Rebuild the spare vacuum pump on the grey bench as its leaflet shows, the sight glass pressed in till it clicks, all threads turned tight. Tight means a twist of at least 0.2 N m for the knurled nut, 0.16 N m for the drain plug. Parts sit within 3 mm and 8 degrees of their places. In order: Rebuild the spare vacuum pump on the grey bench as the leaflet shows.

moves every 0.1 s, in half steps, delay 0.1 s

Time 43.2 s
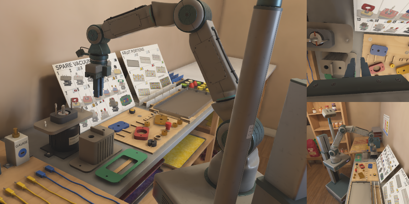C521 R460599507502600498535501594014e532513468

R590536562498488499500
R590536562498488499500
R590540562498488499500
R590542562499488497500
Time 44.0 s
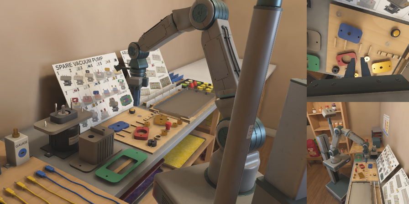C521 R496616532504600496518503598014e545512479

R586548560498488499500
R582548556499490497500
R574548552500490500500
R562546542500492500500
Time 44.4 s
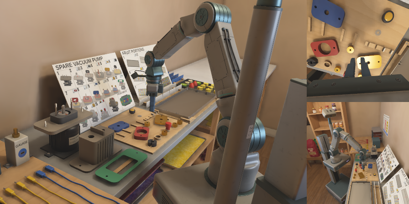C521 R512625543505600495511504599014e549515486

R550540534500494500500
R531534522501496498500
R520526514
R508514506500498500500
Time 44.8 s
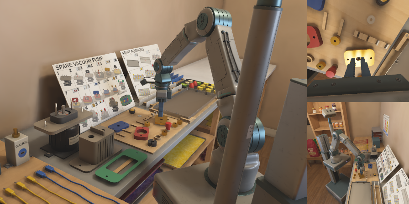C521 R521633549505600495507505600014e552519492

hold
R500500500
hold
R500500500500500500540
R500500500500500500540
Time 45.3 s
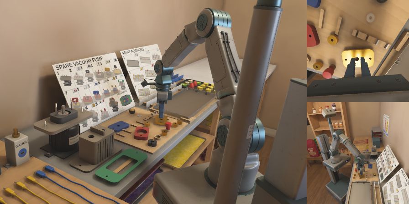C521 R521635550505600495507505600014e552520494

R500500500500500500540
R500500500500500500540
R500500500500500500540
R500500500500500500517
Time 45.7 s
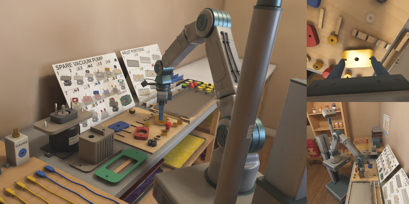C521 R521635550505600495506505600095e552520494

hold
hold
hold
R501502498503502504500
R501506498504502504500
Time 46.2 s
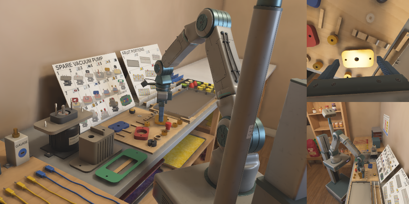C521 R521635550505600495507505600102e552520494

R503508499505502507500
R502508501505502507500
R502514501
R498518499
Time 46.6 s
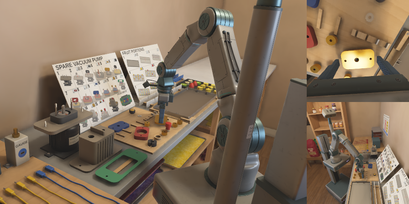C521 R522637550500600499508501600102e554519493

R498516499
R500506500
hold
hold
R500500500500500500460
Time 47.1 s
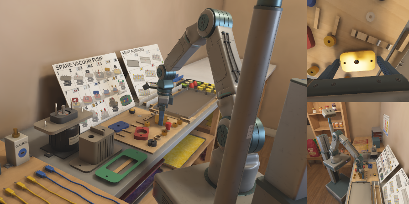C521 R521639550500600499508501600102e553520494

R501500498500500500460
R500500500500500500460
R500500500500500500490
R497490496500500500490
